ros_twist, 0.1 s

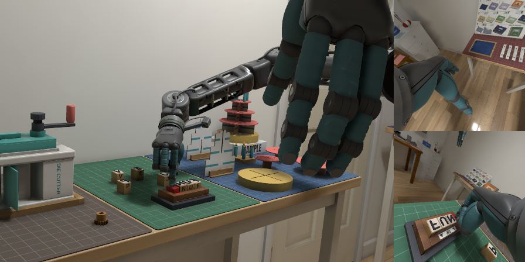R 531 -203 49, -3 36 -93, 18 92 35, 0, tips 21 44 81, 17 48 125, 6 44 74, -10 40 66. L 444 454 310, 23 -22 -95, -2 -97 23, 96, tips 15 12 123, 21 -106 124, 4 -106 125, -13 -107 122. Base. Camera 529 813 362, -5 -98 -18, -100 3 7

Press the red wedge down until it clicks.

right_twist: {linear: {x: 0.000, y: 0.000, z: 0.000}, angular: {x: 0.00, y: 0.00, z: 0.00}}
right_gripper: {position: 0.000}
right_thumb: {thumb_x: 0.000, thumb_y: 0.000, thumb_z: 0.000}
right_index: {index_x: 0.000, index_y: 0.000, index_z: 0.000}
right_middle: {middle_x: 0.000, middle_y: 0.000, middle_z: 0.000}
right_ring: {ring_x: 0.000, ring_y: 0.000, ring_z: 0.000}
left_twist: {linear: {x: 0.000, y: 0.000, z: 0.000}, angular: {x: 0.00, y: 0.00, z: 0.00}}
left_gripper: {position: 0.096}
left_thumb: {thumb_x: 0.000, thumb_y: 0.000, thumb_z: 0.000}
left_index: {index_x: 0.000, index_y: 0.000, index_z: 0.000}
left_middle: {middle_x: 0.000, middle_y: 0.000, middle_z: 0.000}
left_ring: {ring_x: 0.000, ring_y: 0.000, ring_z: 0.000}
cmd_vel: {linear: {x: 0.000, y: 0.000}, angular: {z: 0.00}}
